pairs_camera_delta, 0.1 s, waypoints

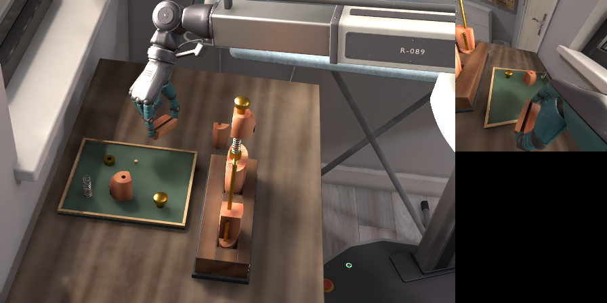R -146 -60 1462, 16 82 55, -64 51 -58, 34, tips 15 7 123, 16 81 123, 7 32 70, -8 29 64, -17 31 57. Base. Camera 1053, 9 -72 -69

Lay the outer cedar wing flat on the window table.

position x=+10 y=-27 z=+29 rotation rx=+12.5 ry=-14.8 rz=+8.8 grip=-15 thumb thumb_x=+1 thumb_y=+20 thumb_z=-2 index index_x=+2 index_y=-21 index_z=-2 middle middle_x=+0 middle_y=+0 middle_z=+0 ring ring_x=+0 ring_y=+0 ring_z=-2 little little_x=+1 little_y=-1 little_z=+2 | base forward=+0 left=+0 turn_left=+0.0
